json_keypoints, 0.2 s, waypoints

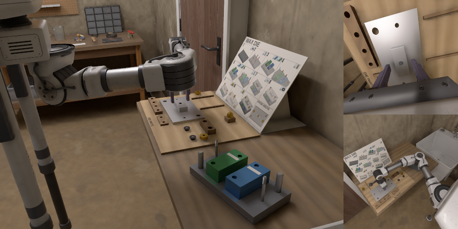R 684 166 63, 0 0 -100, 100 -9 0, 56. Base. Camera 305 -868 519, 28 86 -43, 94 -33 -5
{"arm": {"points": [683.6, 166.4, 183.4, 645.9, 169.6, 63.4, 721.6, 163.1, 63.5]}, "base": [0.0, 0.0, 0.000]}

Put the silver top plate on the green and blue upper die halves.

{"arm": {"points": [682.8, 166.4, 155.4, 645.9, 169.6, 35.1, 721.6, 163.1, 35.8]}, "base": [-0.1, -0.2, 0.000]}
